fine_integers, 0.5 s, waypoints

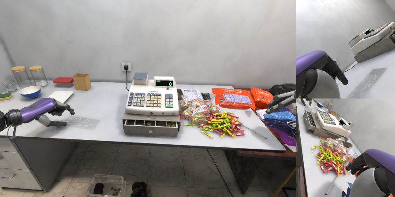R 831 -679 162, 12 13 -98, 70 70 17, 168, tips 26 -19 216, 37 182 218, 7 183 219, -22 184 213, -49 181 180. L 909 578 49, 48 -38 -79, -62 49 -61, 32, tips 26 -42 217, 27 -124 220, 11 -76 125, -17 -70 114, -38 -68 103. Camera 158 6 680, 85 6 -52, 7 -100 0
83095,-67861,16204,11721,28335,2508,16800,2630,-1859,21617,3683,18241,21829,701,18316,21927,-2186,18388,21279,-4903,18079,17999,90870,57844,4874,-11946,24539,-8431,3235,2625,-4185,21697,2676,-12443,21953,1134,-7636,12497,-1739,-7049,11427,-3752,-6837,10266

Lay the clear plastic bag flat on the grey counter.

83114,-67850,16220,11719,28331,2509,16800,2613,-1849,21619,3689,18233,21832,692,18310,21930,-2195,18379,21282,-4909,18071,18004,87517,60551,7194,-11951,24541,-8451,3838,2619,-3665,21788,2660,-12472,21947,1035,-7624,13001,-1743,-7016,11560,-3667,-6838,10411
